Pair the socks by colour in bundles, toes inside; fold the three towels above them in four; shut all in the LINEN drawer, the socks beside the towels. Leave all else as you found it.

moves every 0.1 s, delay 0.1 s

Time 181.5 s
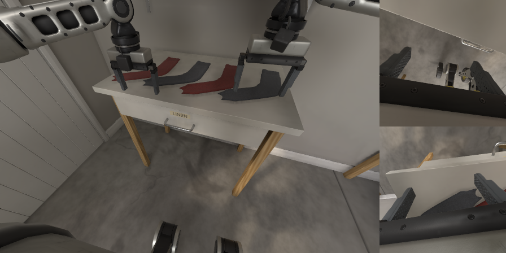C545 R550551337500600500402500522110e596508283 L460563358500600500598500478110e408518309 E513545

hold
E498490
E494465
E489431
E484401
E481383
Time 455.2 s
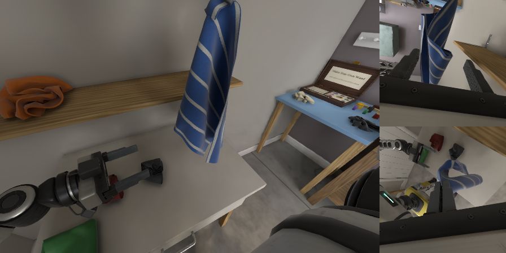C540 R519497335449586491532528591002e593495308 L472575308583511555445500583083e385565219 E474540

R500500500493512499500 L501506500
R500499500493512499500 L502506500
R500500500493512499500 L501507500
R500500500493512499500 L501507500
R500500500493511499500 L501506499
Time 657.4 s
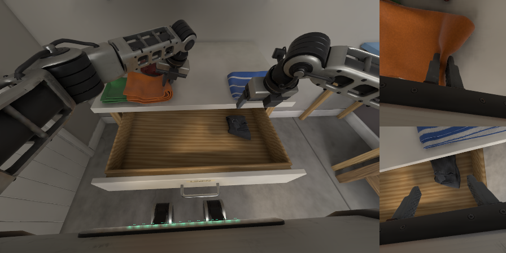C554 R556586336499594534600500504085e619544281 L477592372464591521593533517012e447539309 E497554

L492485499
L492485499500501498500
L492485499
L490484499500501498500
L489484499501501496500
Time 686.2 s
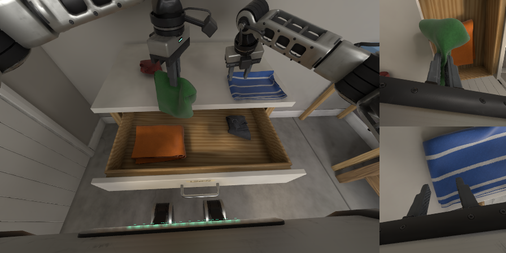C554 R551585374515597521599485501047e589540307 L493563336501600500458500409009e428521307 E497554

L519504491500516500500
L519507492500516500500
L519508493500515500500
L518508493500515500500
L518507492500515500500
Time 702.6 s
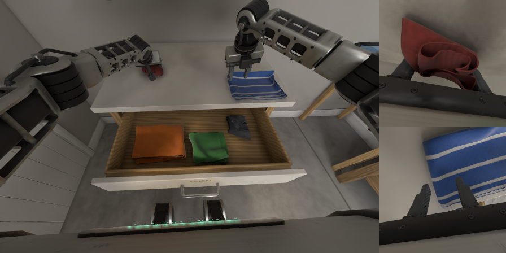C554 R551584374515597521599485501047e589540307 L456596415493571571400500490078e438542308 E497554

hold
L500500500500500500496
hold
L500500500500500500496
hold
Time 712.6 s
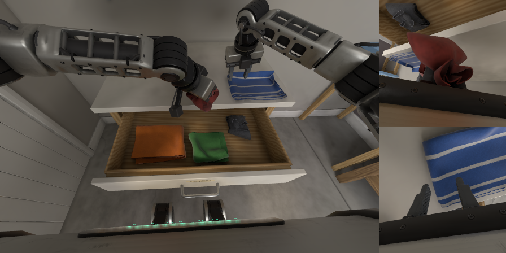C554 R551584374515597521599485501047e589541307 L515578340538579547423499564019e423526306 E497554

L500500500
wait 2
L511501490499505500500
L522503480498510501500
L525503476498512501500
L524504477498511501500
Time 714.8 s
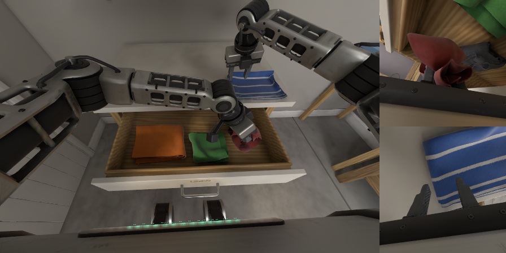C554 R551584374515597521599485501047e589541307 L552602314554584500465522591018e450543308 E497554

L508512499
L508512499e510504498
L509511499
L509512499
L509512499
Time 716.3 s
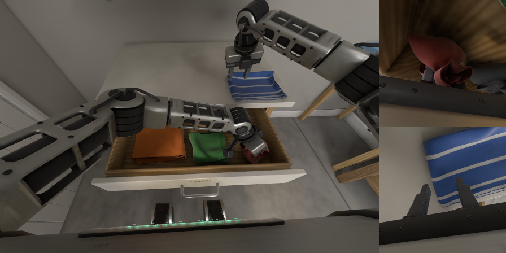C554 R551585374515597521599485501047e589541307 L566622311554584500465522591018e468556302 E497554

hold
hold
L500500500500500500540
L500500500500500500540
L500500500500500500540
L500500500500500500520
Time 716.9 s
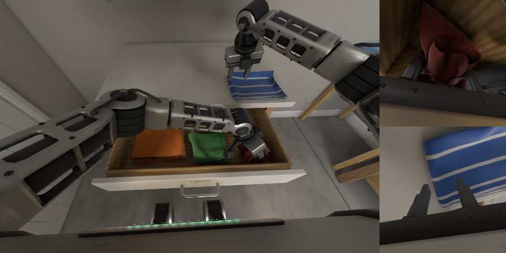C554 R551585374515597521599485501047e589541307 L567623311554584500465522591069e468556301 E497554

hold
hold
hold
hold
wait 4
L496496501500500500507
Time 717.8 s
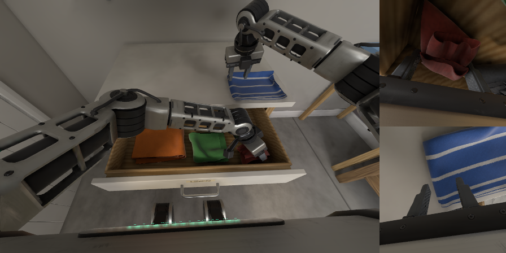C554 R551585374515597521599485501047e589541307 L567623311554584500465522591078e468556301 E497554

L493491501
L492490501
L493491501
L492491501
L492490500
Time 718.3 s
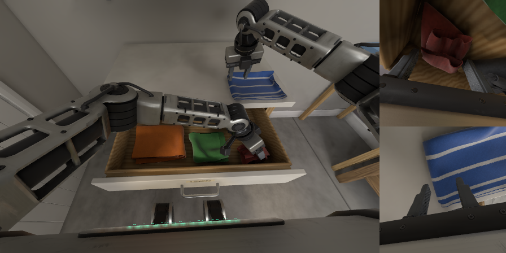C554 R551585374515597521599485501047e589541307 L563618312554584501465522591085e464554303 E497554

L492490501
L492490502
L490488501
L487485501e487487506
L486484501
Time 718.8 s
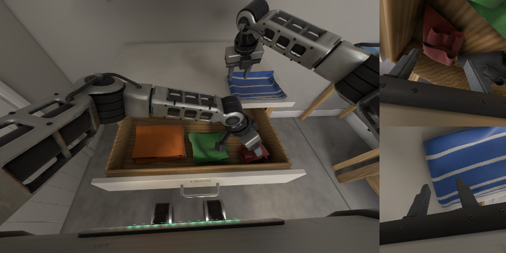C554 R551585374515597521599485501047e589541307 L558612313554584501465522591085e459550306 E497554

L486484501
L486484502
L486484502
L485484501
L487485501
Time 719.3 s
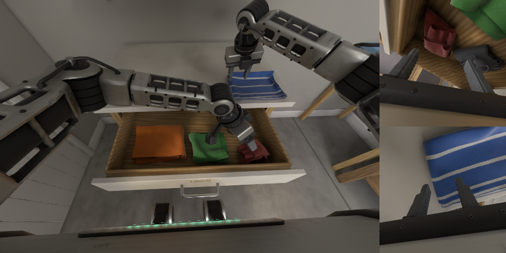C554 R551585374515597521599485501047e589541307 L550603313554584501465522591085e450544308 E497554

L492491501
L497497500
hold
hold
L496499498497494502460
L492498495495488504460
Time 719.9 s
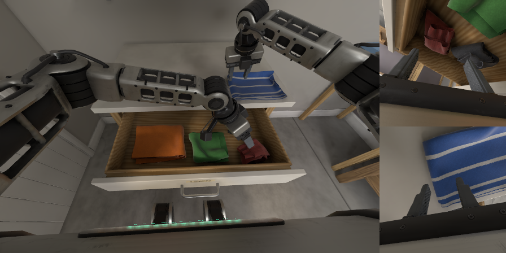C554 R551585374515597521599485501047e589541307 L547599314554584501465522591085e446541309 E497554

L491497494494486505460
L490497494494485505478
L490496495495485505500
L490497495495486504500
L491497494494486504500
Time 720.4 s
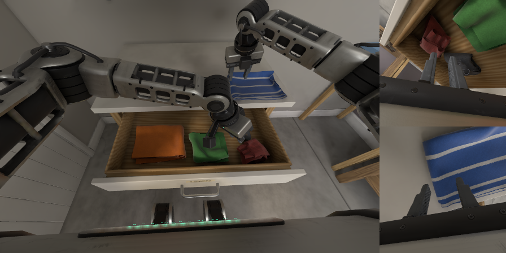C554 R551585374515597521599485501047e589541307 L542598311546589505441527576023e445538309 E497554

L491497494494486505500
L491497493494486505500
L490497493494486505500
L490496494495486505500e499491501
L490496494495486504500
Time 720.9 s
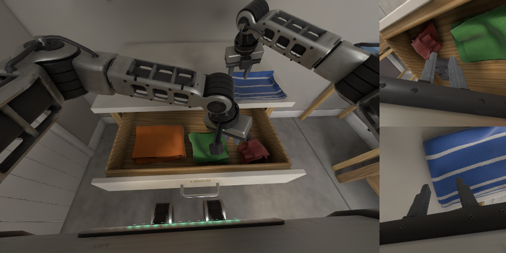C554 R551585374515597521599485501047e589541307 L536596307537593506421528554023e445536310 E497554

L490497494494486504500
L490497493494485505500
L490497493494485505500
L491497493494486505500
L490497494495486505500
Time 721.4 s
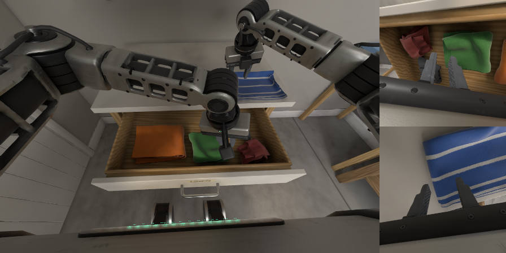C554 R551584374515597521599485501047e589541307 L531594304527596505407525526023e445533310 E497554

L490496493495486505500
L490496493494486504500
L491497493494486504500
L492500491496485503500
L494502490497484502500
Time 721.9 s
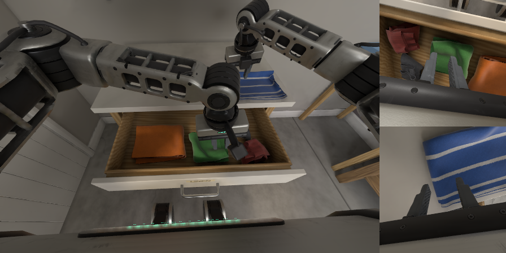C554 R551584374515597521599485501047e589541307 L525592300518598501402518497023e444531310 E497554

L494502489498483502500
L494502489498483502500
L494503489498484502500e501499500
L494503490498484501500e500498500
L494502490498483501500
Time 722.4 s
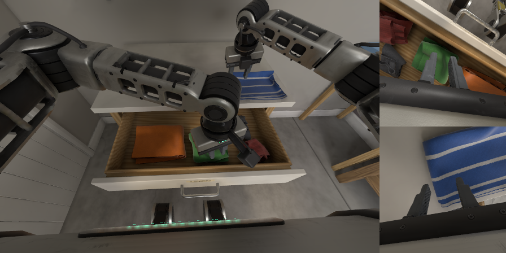C554 R551585374515597521599485501047e589541307 L522593294514599501407513466023e444532310 E497554

L493502489497483502500
L494502489497483502500
L494502489498484501500
L494503489498484501500
L494503489498483502500
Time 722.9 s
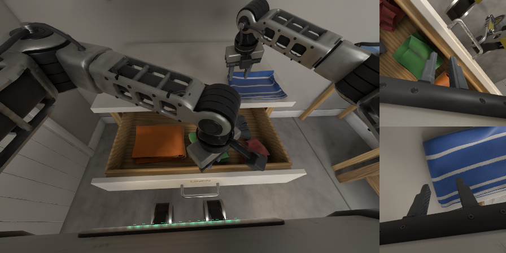C554 R551584374515597521599485501047e589540307 L518594288511599501422509438023e444532310 E497554

L494502489498483502500
L494502489498483501500
L493502489498483501500
L493502489498484502500
L494503489498484502500
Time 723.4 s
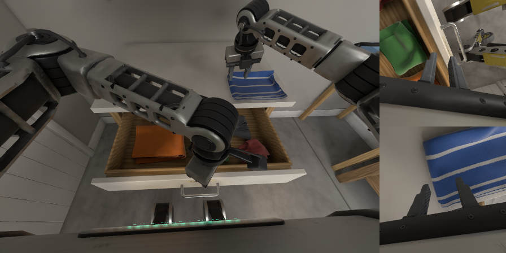C554 R551584374515597521599485501047e589540307 L515595282508600501447505416023e444534310 E497554

L494503489497483501500
L494502489497483501500
L494502489498483502500
L495502489498484502500
L494502489498484501500
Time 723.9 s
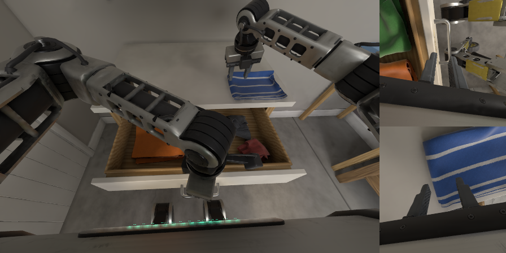C554 R551584374515597521599485501047e589540307 L511597276505600499477500403023e445537309 E497554

L494502489498483501500
L495502490498484502500
L497502493498491501500
hold
L499500500500500500500
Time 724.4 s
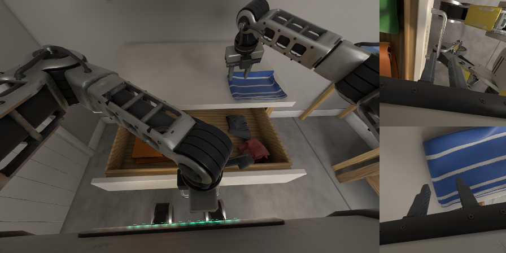C554 R551584374515597521599485501047e589540307 L509598270503600496504496400023e445539309 E497554

hold
L500501500
L500507500502500499500
L500514500505500497500
L499517500506500497500
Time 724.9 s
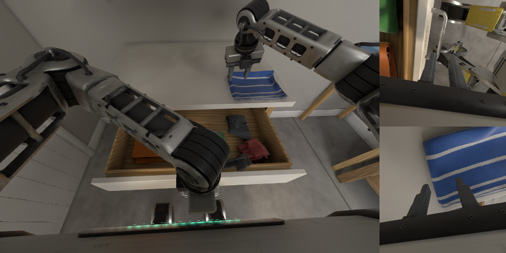C554 R551584374515597521599485501047e589540307 L508600270504600499504498400023e445540309 E497554

L498517500505500497500
L499516500505500496500
L499516500506500496500e501504499
L499517499506500497500e502506499
L499517500505500497500
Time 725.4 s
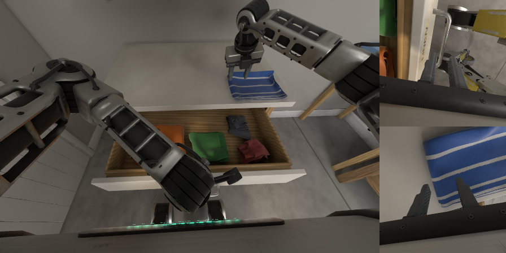C554 R551584374515597521599485501047e589541307 L508610270511599510504509401023e444544308 E497554

L499515501504500497500
L499513502502501497500
L499513502502501497500
L499513502502500497500
L500512502502500496500
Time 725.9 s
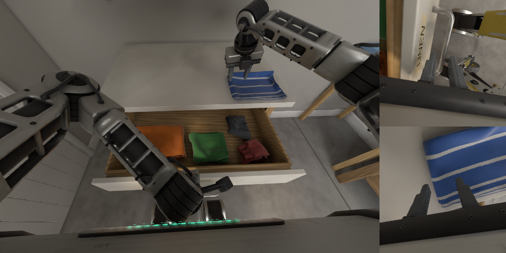C554 R551585374515597521599485501047e589541307 L507618271517597515504515401023e443549307 E497554

L500512502502501496500
L499513501502501497500
L499512501501500497500
L500507501501500498500
hold
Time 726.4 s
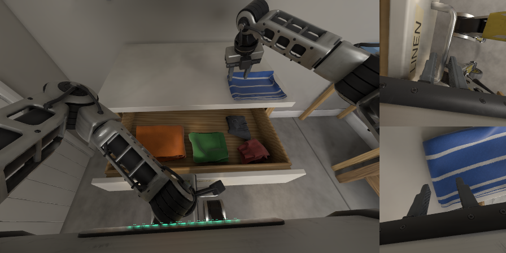C554 R551585374515597521599485501047e589541307 L507625272523596518504518402023e440554305 E497554

L500500500
hold
hold
Le492512495
Le483526487
Le481532482
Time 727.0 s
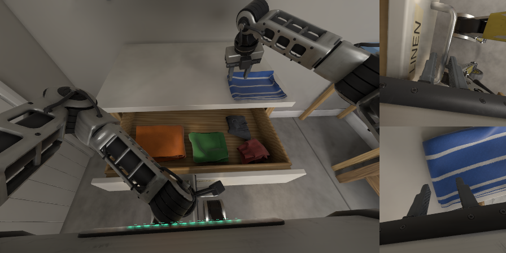C554 R551585374515597521599485501047e589541307 L507624272523595518504518402023e438556304 E497554

Le483532479
Le485532477
Le487530475
Le489529474
Le491527473
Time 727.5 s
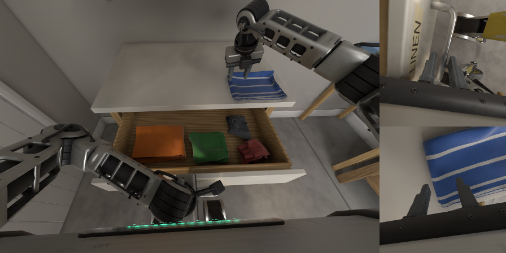C554 R551584374515597521599485501047e589541307 L507624272523596518504518402023e429573292 E497554

Le493526471
Le495524470
Le497516478
hold
hold
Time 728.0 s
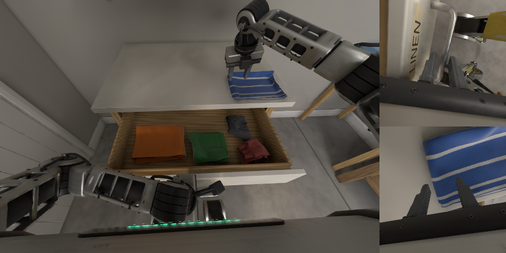C554 R551585374515597521599485501047e589541307 L507625272523596518504518402023e425586278 E497554

R500508501
R499515503499501501500
R499517503
R499516503
R499513503 L500500500
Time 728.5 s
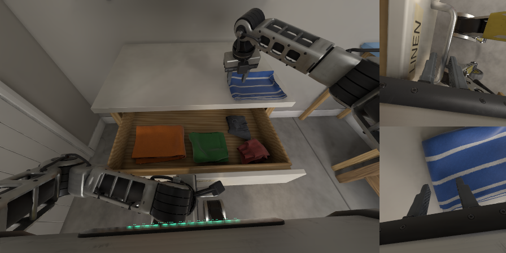C554 R551591375514597520599486500047e588543307 L507625272523595518504518402023e425586278 E497554

R499511502
R500510501
R500509501
R500505501
hold
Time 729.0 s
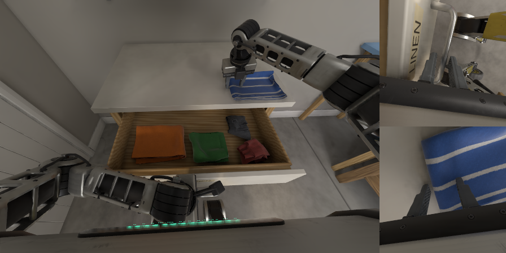C554 R551596376514597520599486500047e587545307 L507625272523595518504518402023e425586278 E497554

hold
hold
R500501500
R501502501
R501503501
R501504501
hold
hold
R501504501500501500500
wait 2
R503504501501501498493
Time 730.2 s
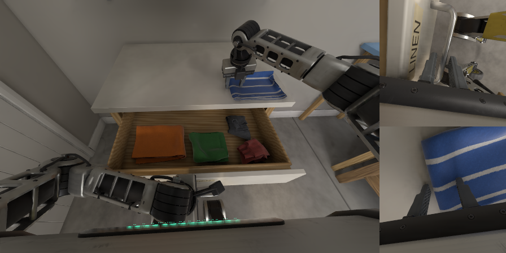C554 R551597376513597520599487500047e587546308 L507625272523595518504518402023e425586278 E497554

R504504501501501496500
R506504501500501495493
R507505501500502495500
R508505501501502495493
R509505501501502495500
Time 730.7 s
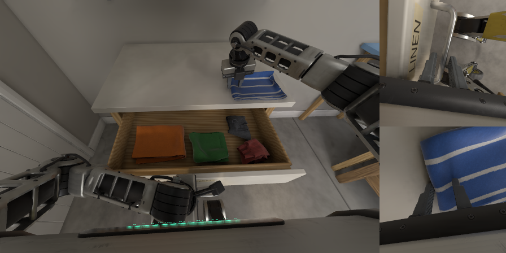C554 R552596376517596521598482499034e586545308 L507625272523595518504518402023e425586278 E497554

R509505501500501495493
R510506501500501494500
R509506501500502494493
R510506501500502495500
R508506501500501497494
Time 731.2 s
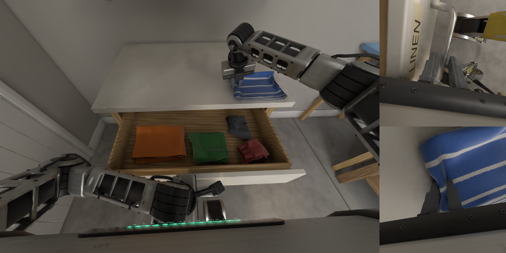C554 R554597376524595521597476497016e585545309 L507625272523595518504518402023e425586278 E497554

R508506501500501497500
R506506501500501498496
hold
hold
hold
R505506500500501499496
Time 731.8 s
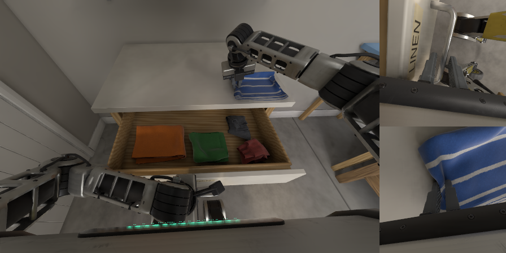C554 R554597377526594521596474496010e585545309 L507625272523595518504518402023e425586278 E497554

hold
hold
hold
hold
R507497500499500500500
R511489500
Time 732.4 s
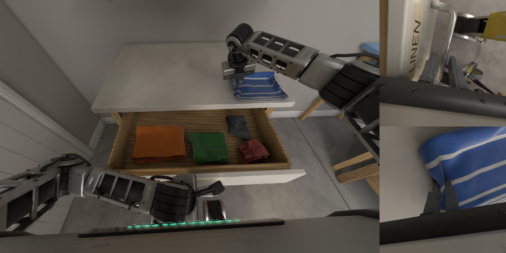C554 R555597376527594521596473496009e585545309 L507625272523595518504518402023e425586278 E497554

R510482500499499501500
R509479500
R509479500500500502500
R509480500500500502500
R510480500500499502500
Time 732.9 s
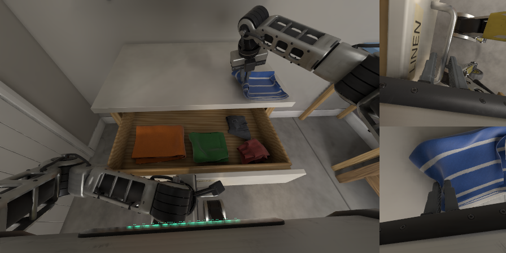C554 R561587376525595520597475497008e589541307 L507625272523595518504518402023e425586278 E497554

R511480501499499503500
R512480501499499504500
R513480501500499504500
R512480500500498504500
R512479500500499504500
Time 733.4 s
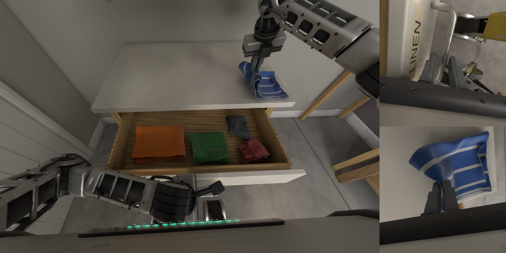C554 R567575377518596520598482499008e594536305 L507625272523595518504518402023e425586278 E497554

R512480501500499504500
R513480501500499504500
R512480501500499504500
R511480500500499504500
R508481499499499503500
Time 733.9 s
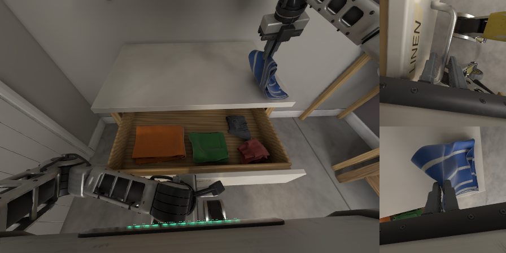C554 R574564377510597521599490502008e598531303 L507625272523595518504518402023e425586278 E497554

R505482498499499503500
R502483498500499503500
R503483498500499502500
R503483498500500502500
R502482497500500503500
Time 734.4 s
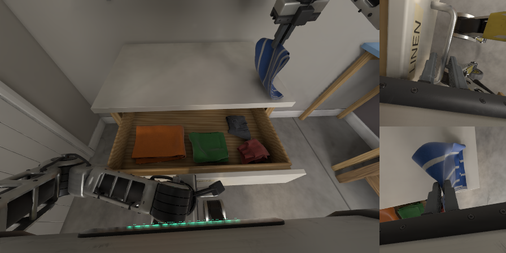C554 R576554376504598520600495503008e599527303 L507625272523595518504518402023e425586278 E497554

R503483497500499503500
R502484497500499502500
R491490494500500502500
R479496491
R475500489500500501500
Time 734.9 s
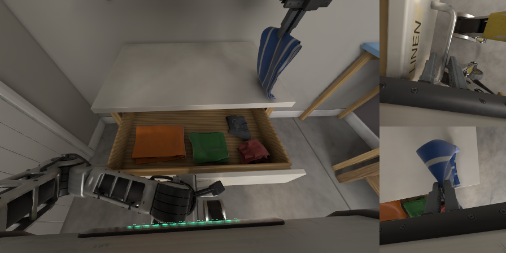C554 R574546373499598521600500504008e600524302 L507625272523595518504518402023e425586278 E497554

R474500489e500498499
R475500489499500501500e499494500
R475499489499500502500e498494501
R474500488e498494501
R474500489500499501500e498496500
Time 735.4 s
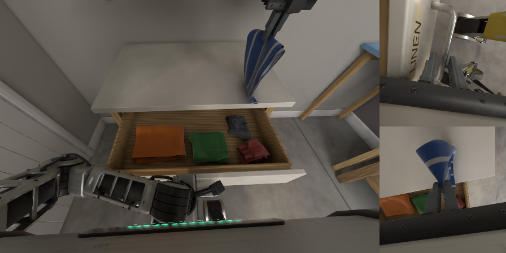C554 R560546367497598520600502504008e599522302 L507625272523595518504518402023e425586278 E497554

R475500489500499501500
R475500489
R475499489500500502500
R474499489e493496504
R474500489e493491503
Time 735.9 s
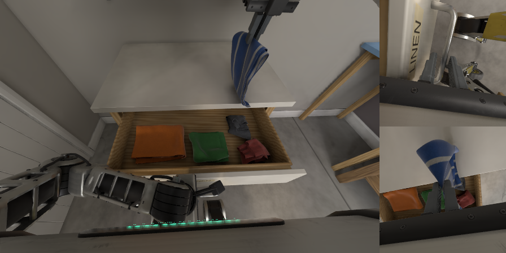C554 R546546361495598520600504505008e597521304 L507624272523595518504518402023e425586278 E497554

R475500489500499501500e493493503
R475500488500499502500
R475500489
R475499489499500501500
R476499490499500501500
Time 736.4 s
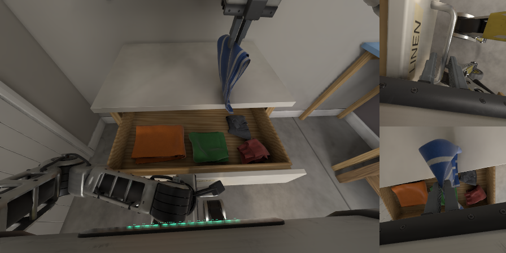C554 R532546355493598520600506506008e592518306 L507624272523595518504518402023e425586278 E497554

R486500494500500501500
R496500498
hold
hold
hold
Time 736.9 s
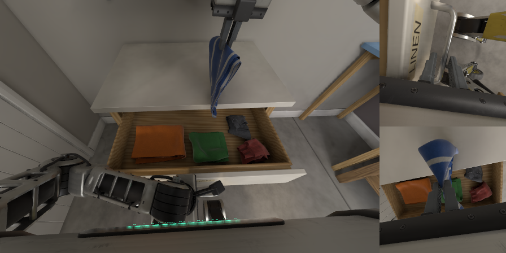C554 R526546352492598520600507506008e589518308 L507624272523595518504518402023e425586278 E497554

R489500495
R478500490500500501500
R473501489
R474502489500499502500
R474502489
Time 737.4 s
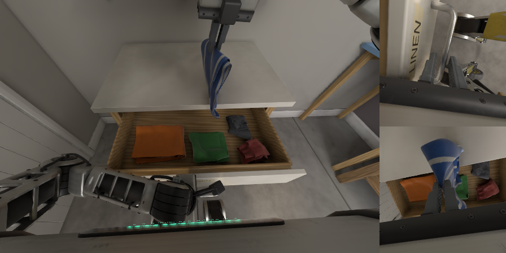C554 R517546348491598520600508506008e585518309 L507624272523595518504518402023e425586278 E497554

R473503489500500502500
R473503489500500502500
R474503488
R474503488500499502500
R473503489
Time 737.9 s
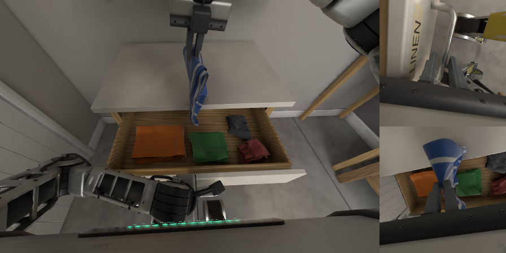C554 R503548342488597519599511506008e576518312 L507624272523595518504518402023e425586278 E497554

R474503489500500502500
R474503489
R474503489500499502500
R473503489
R474503489500500502500
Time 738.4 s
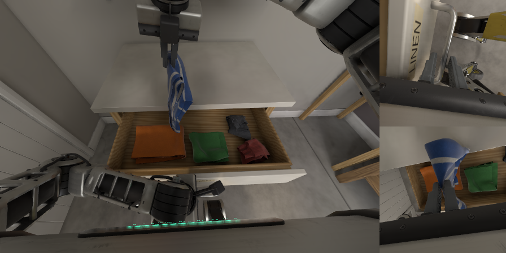C554 R488549336484597519599515508008e566518314 L507624272523595518504518402023e425586278 E497554

R474502489500500502500
R474502489
R473503489500500502500
R473503488
R474503488500499502500
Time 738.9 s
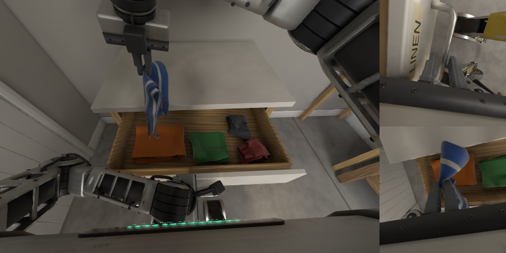C554 R473551330481596519598518507008e554517314 L507624272523595518504518402023e425586278 E497554

R474502489
R475503490500500502500
R479504493
R484506496500499501500
R487507497500499502500
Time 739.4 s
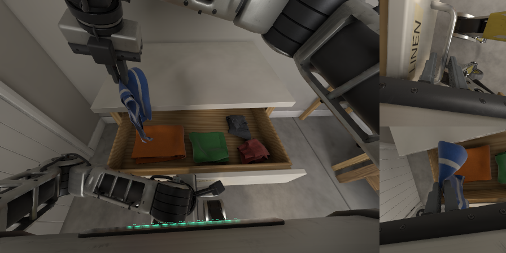C554 R460553325479596519598520508007e542518313 L507624272523595518504518402023e425586278 E497554

R487507497
R487507497500500502500
R487507497
R487506498500500501500
R486506497500499501500
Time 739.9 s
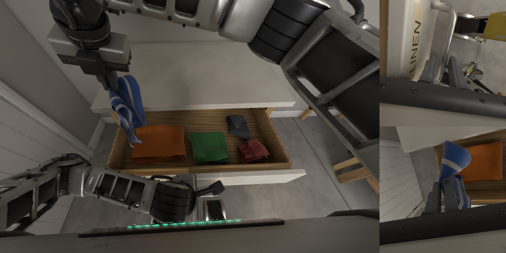C554 R453557323476595519597523509007e537520312 L507624272523595518504518402023e425586278 E497554

R487507497500499502500
R488507498
R492509499
R496511499
R498512500
